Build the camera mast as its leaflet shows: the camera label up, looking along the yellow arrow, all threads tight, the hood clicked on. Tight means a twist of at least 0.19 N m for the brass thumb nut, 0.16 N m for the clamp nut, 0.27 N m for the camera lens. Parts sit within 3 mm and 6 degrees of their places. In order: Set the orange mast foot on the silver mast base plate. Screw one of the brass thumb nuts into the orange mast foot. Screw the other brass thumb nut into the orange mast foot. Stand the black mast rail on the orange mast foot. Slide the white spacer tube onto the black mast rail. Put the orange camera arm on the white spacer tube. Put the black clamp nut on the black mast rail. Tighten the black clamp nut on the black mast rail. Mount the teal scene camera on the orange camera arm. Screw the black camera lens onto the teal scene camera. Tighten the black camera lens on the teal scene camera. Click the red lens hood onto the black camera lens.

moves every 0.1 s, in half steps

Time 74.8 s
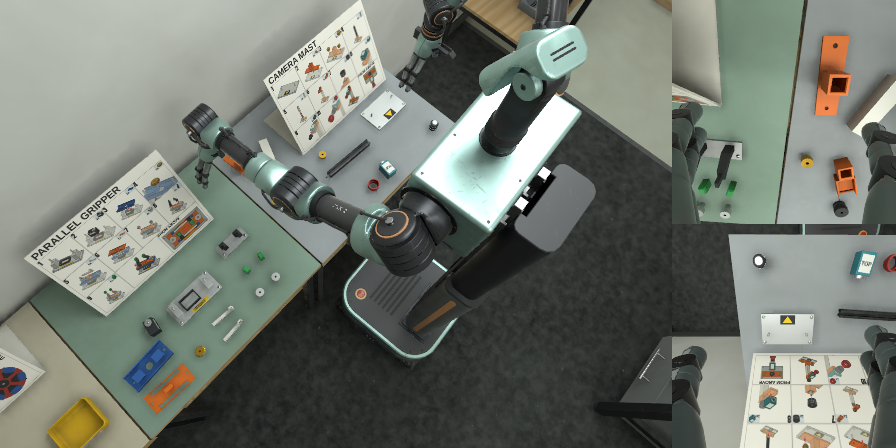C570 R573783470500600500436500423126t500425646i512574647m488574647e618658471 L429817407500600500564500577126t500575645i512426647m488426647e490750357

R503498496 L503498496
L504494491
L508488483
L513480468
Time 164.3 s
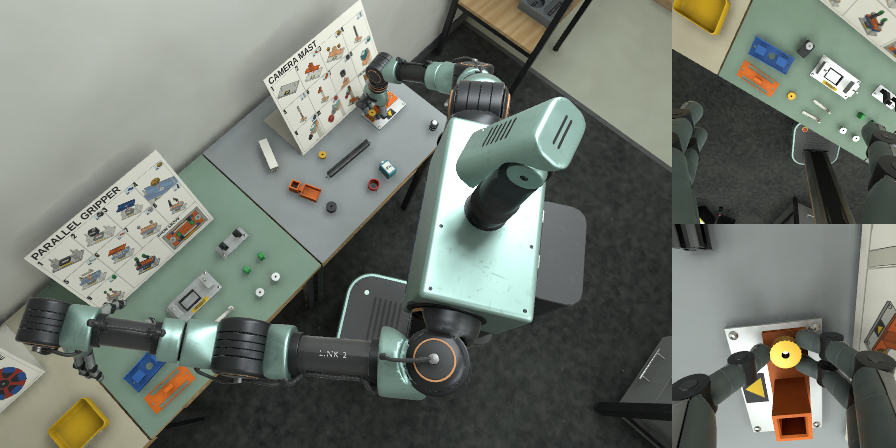C570 R546848474500600500424500565019t500481644i512518646m488516646e596745431 L394754276500600500523500597126t500575645i512426647m488426647e473708267

R500498498500392500500i500498499
R500498498500400500500t500502500i500497499m500498500
R502496498500436500500t500513496i500489497m500490497
R503496496500478500500t500523490i500482493m500482493
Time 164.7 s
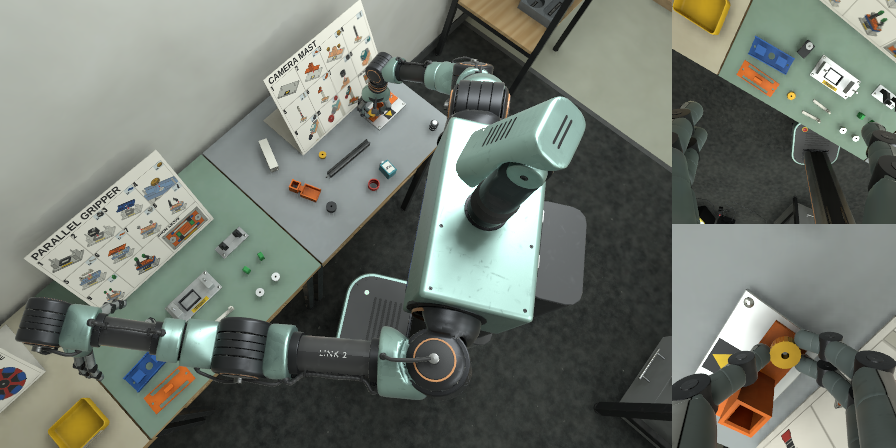C570 R546848474500600500400500503017t500482644i512516646m488516646e596745431 L394754276500600500523500597126t500575645i512426647m488426647e473708267

Rt500525487i500480492m500480491
Rt500525487i500479492m500478491
Rt500525487i500479491
hold
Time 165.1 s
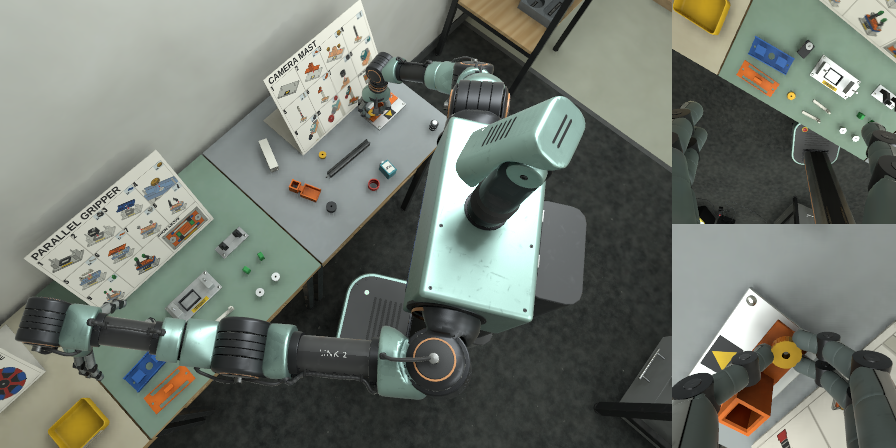C570 R546848474500600500400500501014t500484644i512515646m488514646e596745431 L394754276500600500523500597126t500575645i512426647m488426647e473708267

R501496496500502500500
R500496498500514500500
R500496498500528500500
R500496498500534500500
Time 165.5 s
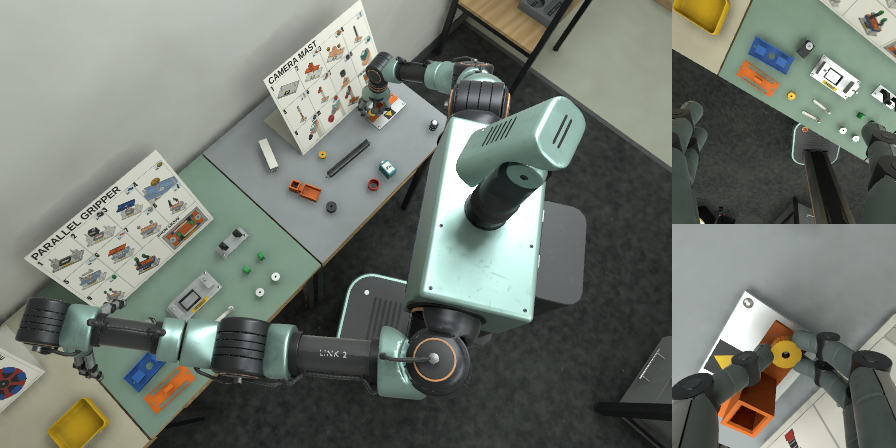C570 R546848474500600500401500512014t500484644i512515646m488514646e596745431 L394754276500600500523500597126t500575645i512426647m488426647e473708267

R500496498500536500500
R500496498500536500500
R502496498500536500500
R502496498502534500500
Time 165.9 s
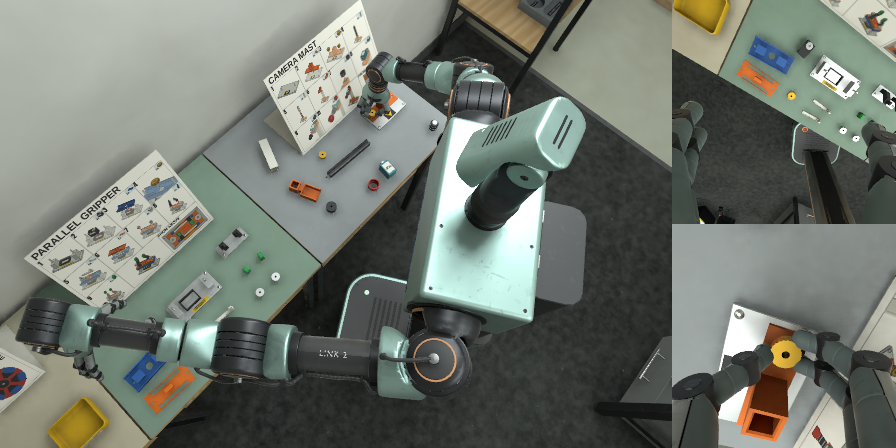C570 R546848474500600500408500538013t500484644i512515646m488514646e596745431 L394754276500600500523500597126t500575645i512426647m488426647e473707267

R502496498502534500500
R500496498500534500500
R500496498500536500500
R500496498500534500500
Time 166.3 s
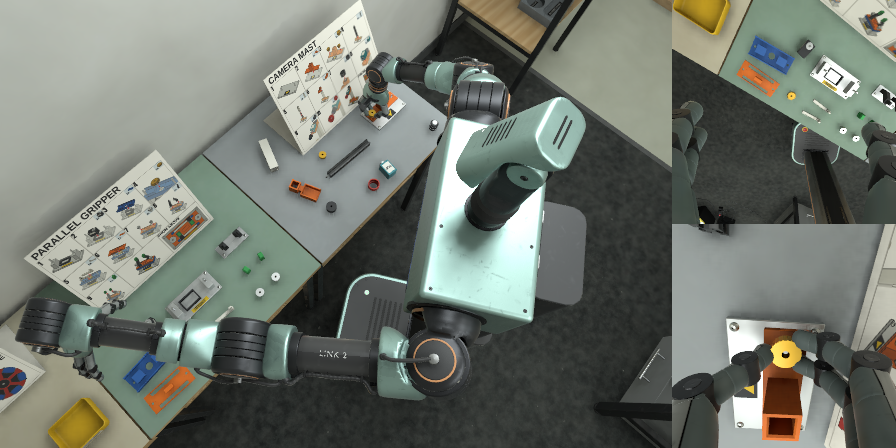C570 R546848474500600500421500561013t500484644i512515646m488513646e596745431 L394754276500600500523500597126t500575645i512426647m488426647e473707267

R502496498500534500500
R502496498500536500500
R500496498500534500500
R500496498500524500500
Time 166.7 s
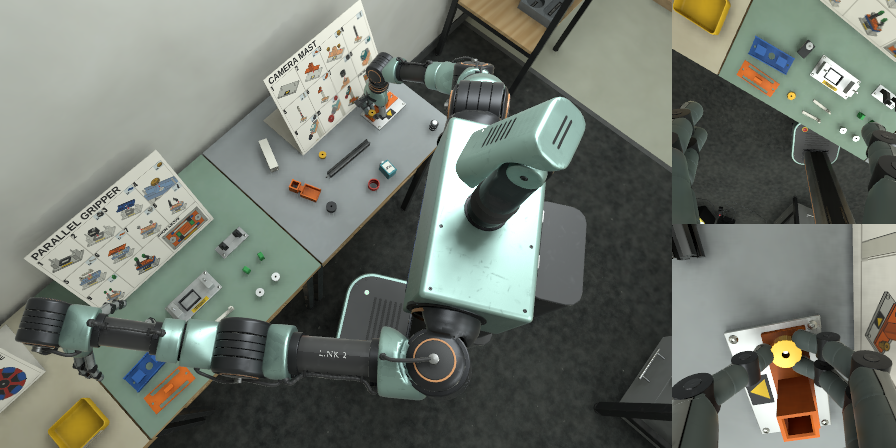C570 R546848474500600500439500579013t500484644i512515646m488513646e596745431 L394754276500600500523500597126t500575645i512426647m488426647e473707267

R502496498500516500500
R502496498500514500500
R502496498500512500500
R502496498500512500500
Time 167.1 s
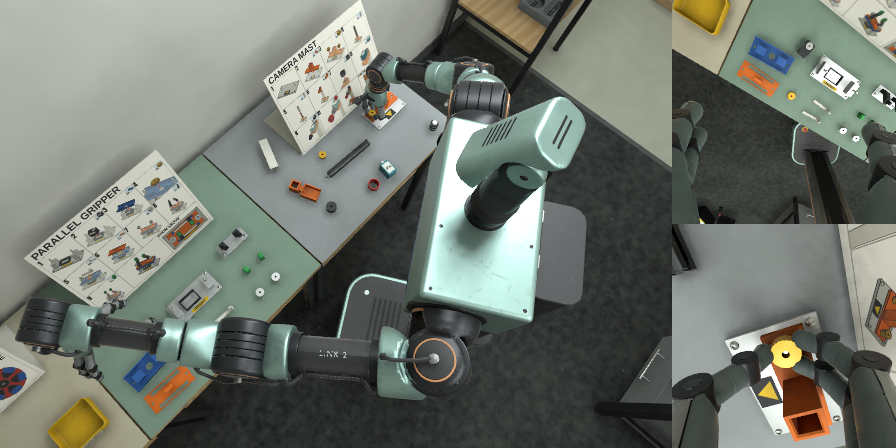C570 R546848474500600500448500586013t500484644i512515646m488513646e596745431 L394754276500600500523500597126t500575645i512426647m488426647e473708267

R502496498500512500500
R502496498500512500500
R502496498500512500500
R502496498500514500500
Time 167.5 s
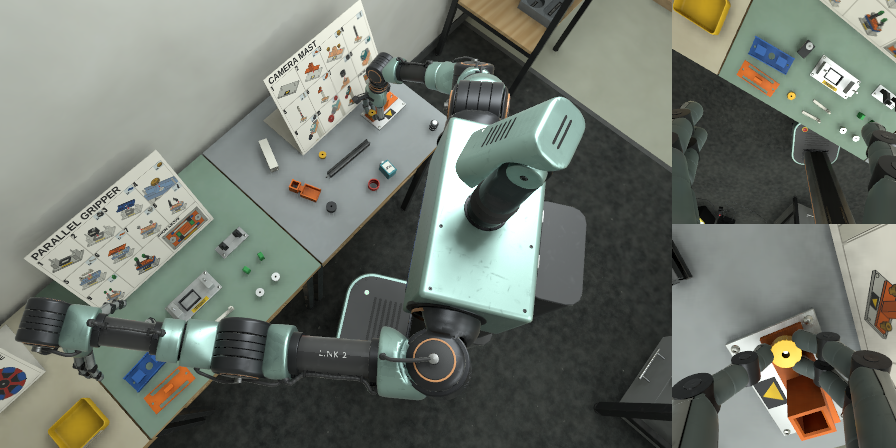C570 R546848474500600500456500590013t500484644i512515646m488513646e596745431 L394754276500600500523500597126t500575645i512426647m488426647e473708267

R500496498500514498500
R502496498500512498500
R502498498500500500500
hold
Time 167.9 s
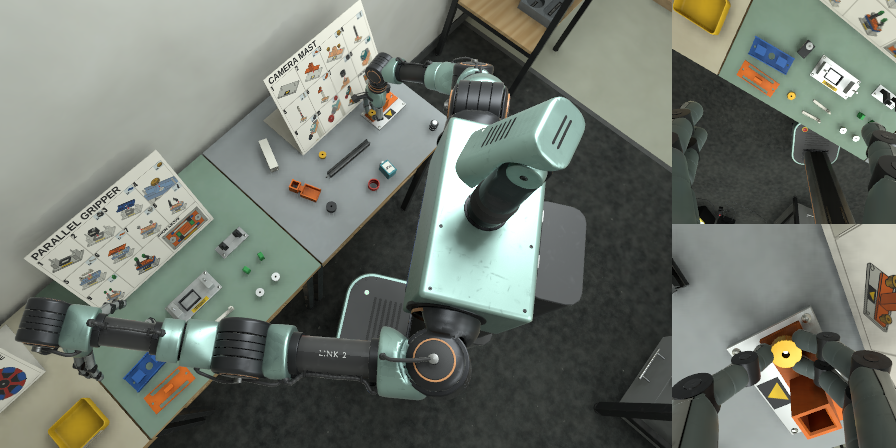C570 R546848474500600500460500592013t500484644i512515646m488513646e596745431 L394754276500600500523500597126t500575645i512426647m488426647e473708267

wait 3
Rt500523489i500482493m500482492
R502496498500502500500t500511496i500492497m500492497
R502496498500504500500t500499500i500501500m500501500
R502498498500498500500t500498500i500502500m500502500
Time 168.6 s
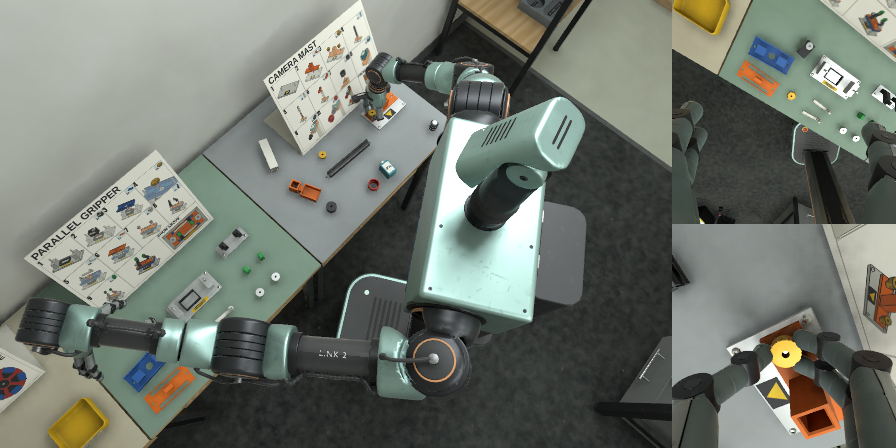C570 R546848474500600500461500592015t500483644i512516646m488514646e596745431 L394754276500600500523500597126t500575645i512426647m488426647e473708267

R500498498500462500500
R500498498500424500500
R500498498500406500500
R501498496500412500500t500502500i500497500m500498500
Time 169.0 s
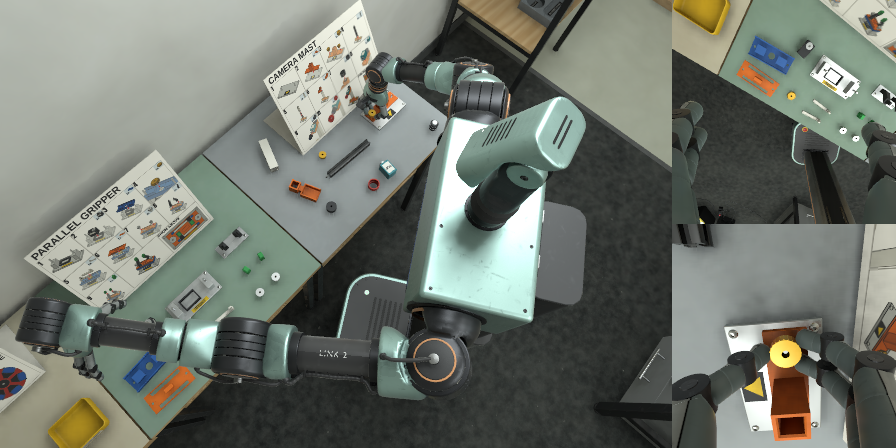C570 R546848474500600500423500564019t500481644i512518646m488516646e596745431 L394754276500600500523500597126t500575645i512426647m488426647e473708267

R501496496500442500500t500513495i500488496m500490496
R501496496500478500500t500522490i500481493m500482493
Rt500517493i500486494m500485494
Rt500518492i500484494m500484494
Rt500521490i500483492m500482492
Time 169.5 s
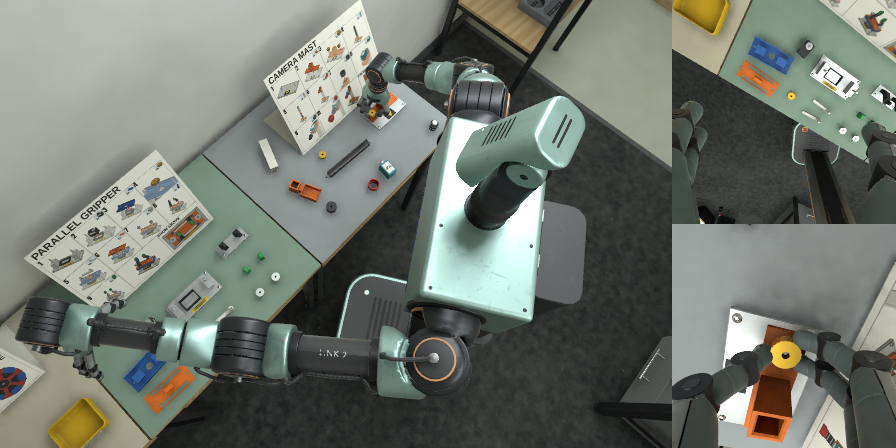C570 R546848474500600500409500542014t500483644i512515646m488514646e596745431 L394754276500600500523500597126t500575645i512426647m488426647e473708267

Rt500524488i500481491m500480491
R501496496500502500500t500525487i500480491m500479490
R500496498500512500500
R500496498500522500500
R502496498500528500500
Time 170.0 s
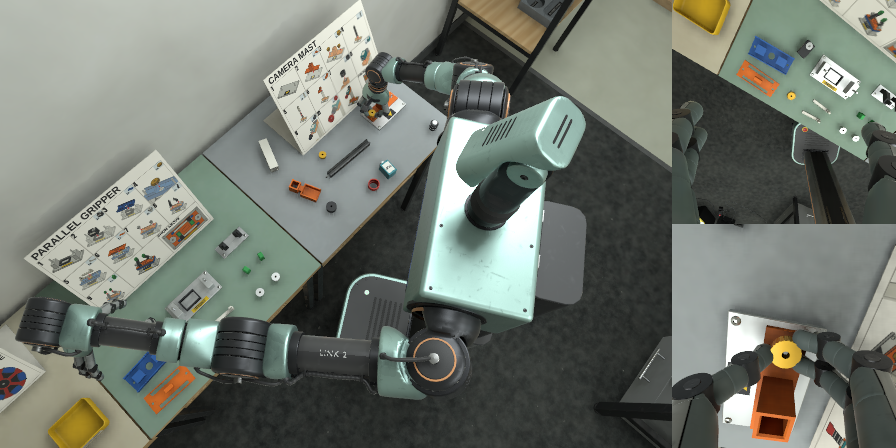C570 R546848474500600500413500550014t500484644i512515646m488514645e596745431 L394754276500600500523500597126t500575645i512426647m488426647e473708267

R502496498500530500500
R502496498500530500500
R502496498500528500500
R502496498500518500500
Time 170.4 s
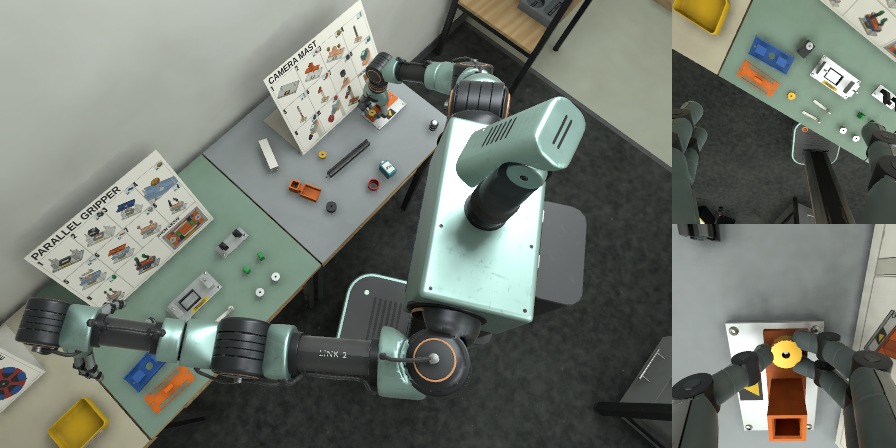C570 R546848474500600500426500567013t500484644i512515646m488513645e596745431 L394754276500600500523500597126t500575645i512426647m488426647e473708267

hold
hold
R502496500502502500500t500519492i500485494m500485494
Rt500507497i500495498m500495498
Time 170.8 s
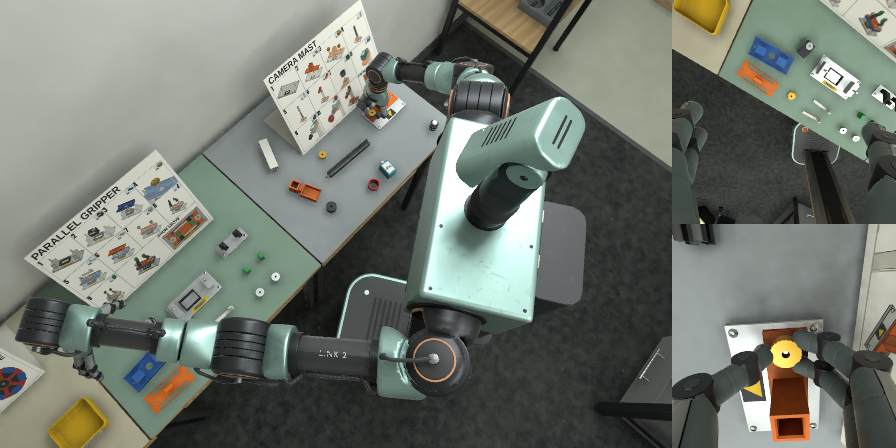C570 R546848474500600500428500569014t500483644i512515646m488513645e596745431 L394754276500600500523500597126t500575645i512426647m488426647e473708267

Rt500499500i500501500m500501500
R502496498t500498500i500502500m500502500
Rt500498500i500502500m500503500
hold
Rm500501500
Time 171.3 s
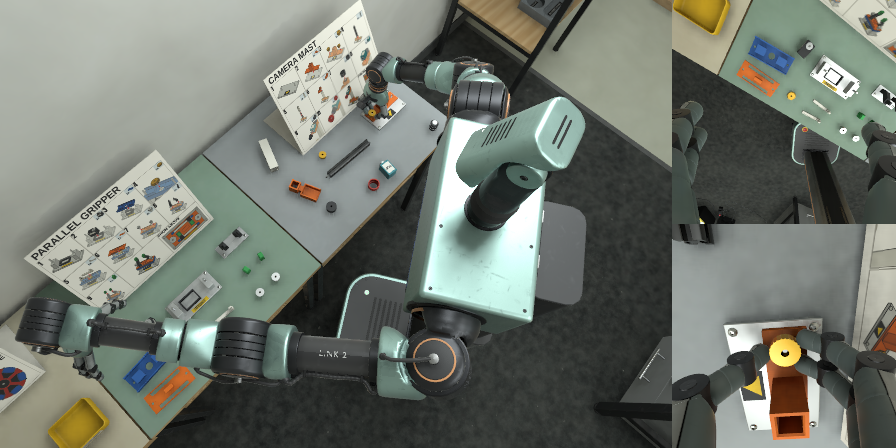C570 R546848474500600500428500569020t500480644i512519646m488517646e596745431 L394754276500600500523500597126t500575645i512426647m488426647e473708267

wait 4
Ri500500499
hold
R503498496
hold
Rt500501500i500499500
R502496498
R502482498
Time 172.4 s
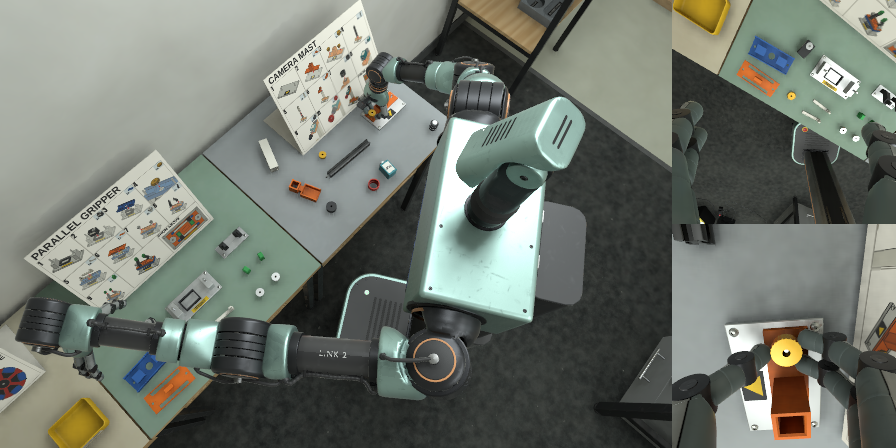C570 R546847474500600500428500570020t500481644i512519646m488517646e596745431 L394754276500600500523500597126t500575645i512426647m488426647e473708267

R498466498t500499500i500501500m500502500
R492452490500494500500
R478446477500486500500t500497500i500503500m500505500
R456460456500474500500t500497501i500503501m500505501
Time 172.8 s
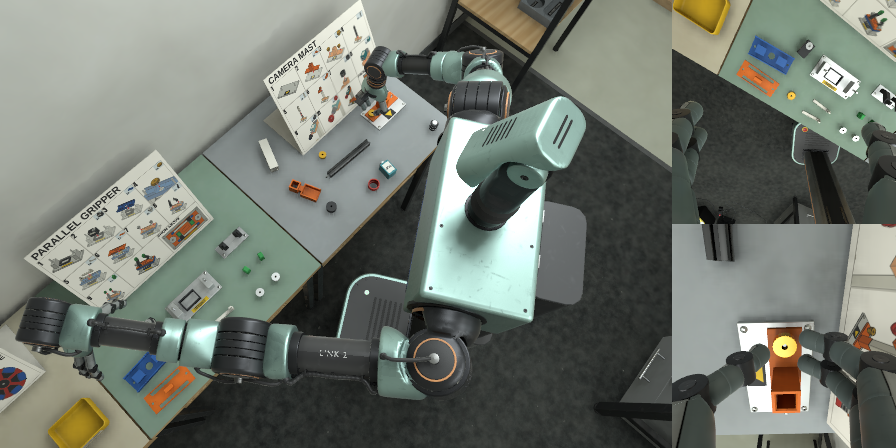C570 R542838471500600501423500564024t500479644i512521646m488520646e601739435 L394754276500600500523500597126t500575645i512426647m488426647e473708267

R436480437498462500500t500497501
R423494429498456500500t500497501i500502501
R420498426500452500500
R422498426500452500500m500501500
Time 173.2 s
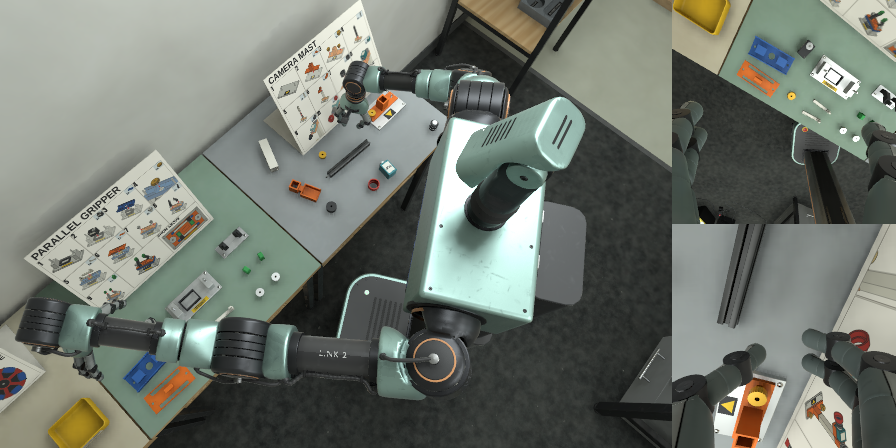C570 R525837455500600500406500534029t500476645i512523647m488522647e595748428 L394754276500600500523500597126t500575645i512426647m488426647e473707267

R422496426500454500500
R424498427500454500500
R425500429500456500500
R439506440500464500500
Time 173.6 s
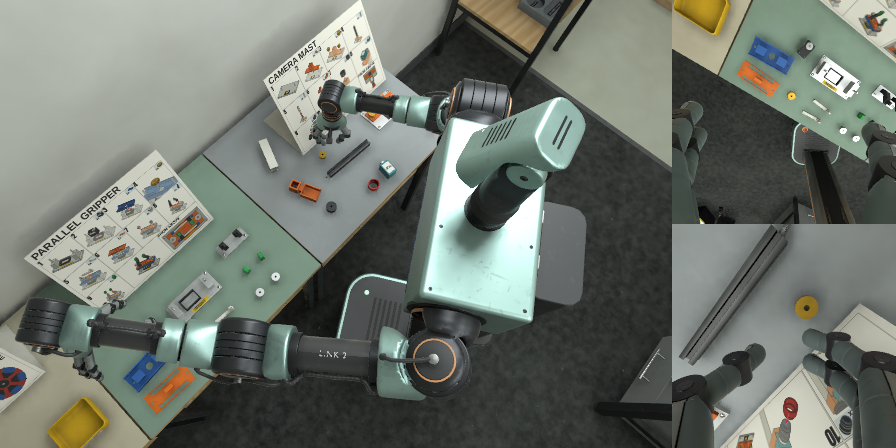C570 R509837440500600500400500500030t500476645i512523647m488523647e583759416 L394754276500600500523500597126t500575645i512426647m488426647e473708267

R456512456500472500500
R478516477500484500500
R493514492
R502508498
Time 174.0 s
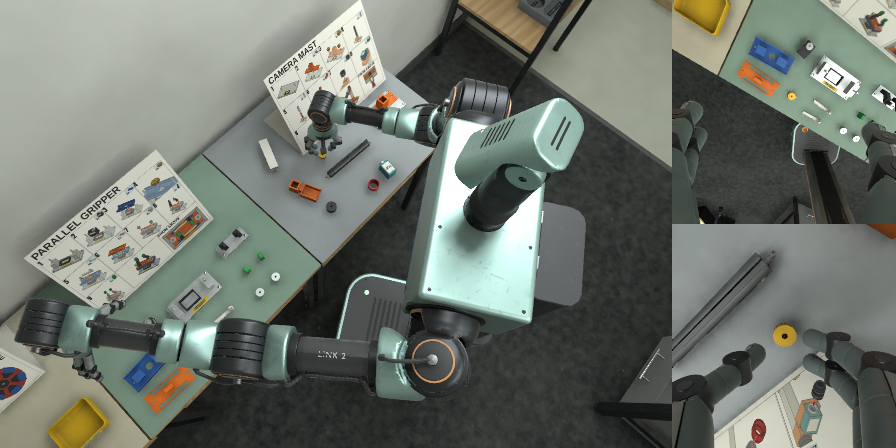C570 R504841435501600500400501490030t500476645i512523647m488523647e577762409 L394754275500600500523500597126t500575645i512426647m488426647e473708267

hold
hold
hold
hold
hold
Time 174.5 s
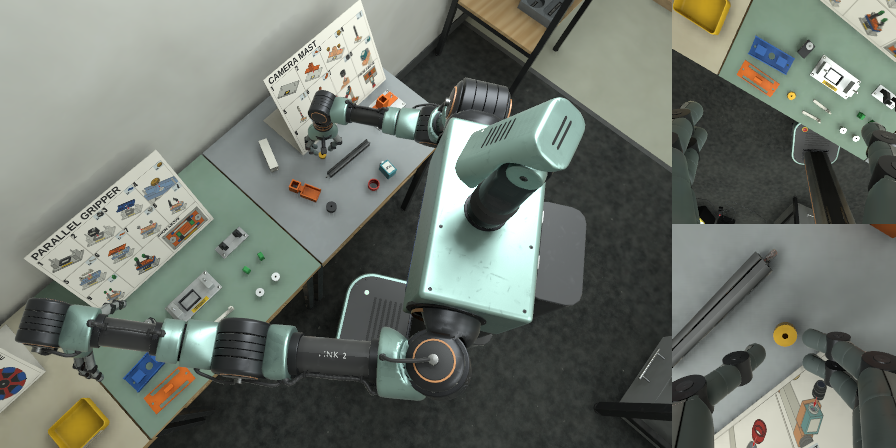C570 R504841435501600500400501490030t500476645i512523647m488523647e577762409 L394754275500600500523500597126t500575645i512426647m488426647e473708267

R502500500
R502500502
hold
hold
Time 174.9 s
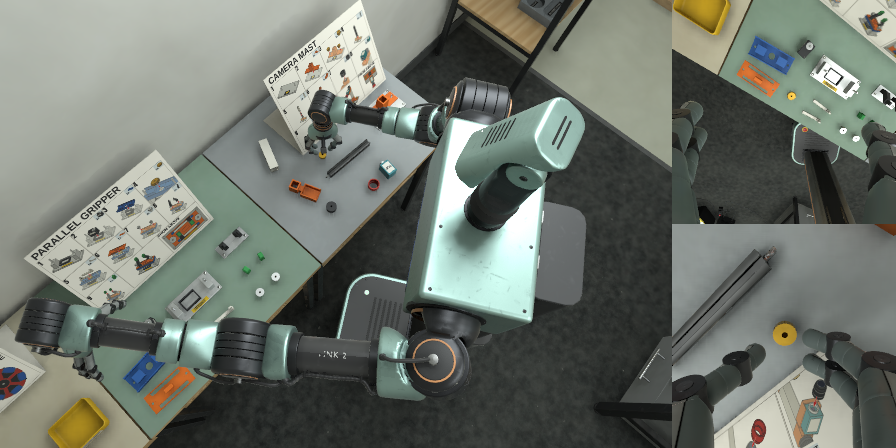C570 R504841436501600500400500490030t500476645i512523647m488523647e576762409 L394754276500600500523500597126t500575645i512426647m488426647e473708267

hold
R502510498
R502524498
R503536496
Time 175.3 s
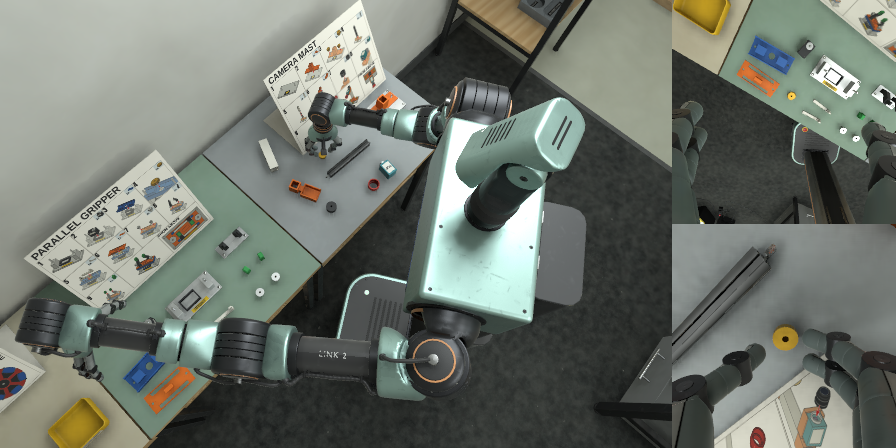C570 R504845436501600500400501490030t500476645i512523647m488523647e575763408 L394754275500600500523500597126t500575645i512426647m488426647e473708267

R503540496502500502500
R502532498
R502518498
R500506498
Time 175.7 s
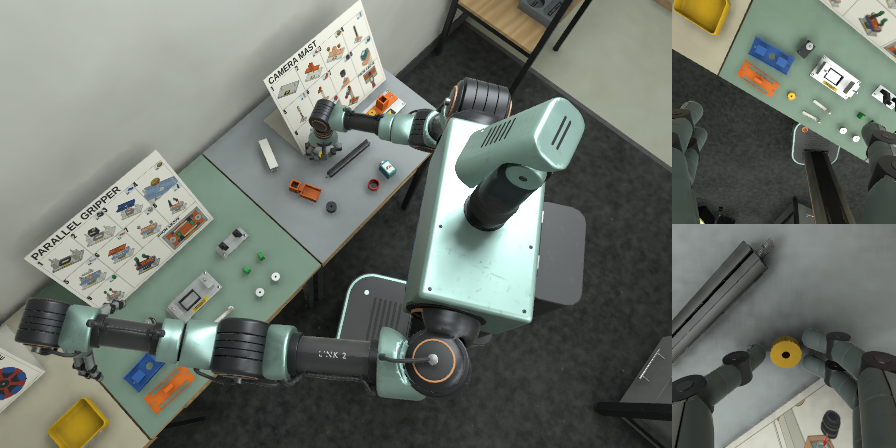C570 R504851435500600500400500490030t500476645i512523647m488523647e573763406 L394754275500600500523500597126t500575645i512426647m488426647e473708267

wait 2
Rt500504500i500495500m500496500
Rm500495500
Rt500504500i500495500
Rt500504500i500495500m500495500
